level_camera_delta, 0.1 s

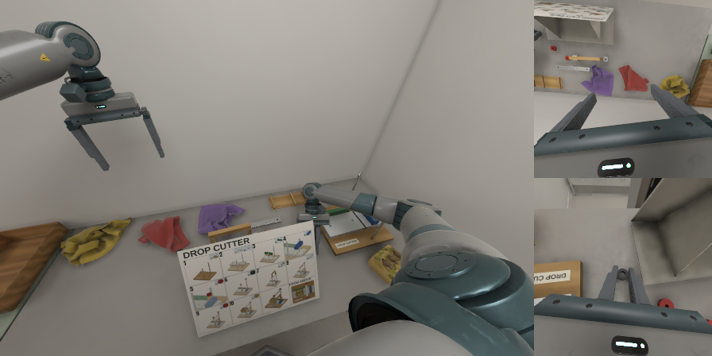R 195 730 381, 0 79 -61, -100 -1 -1, 24. L -379 285 424, 0 100 0, -89 0 -46, 128. Base. Camera 1570, 0 65 76, 100 0 0

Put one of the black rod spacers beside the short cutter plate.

R500496500500500500487 L500500500 B500500500
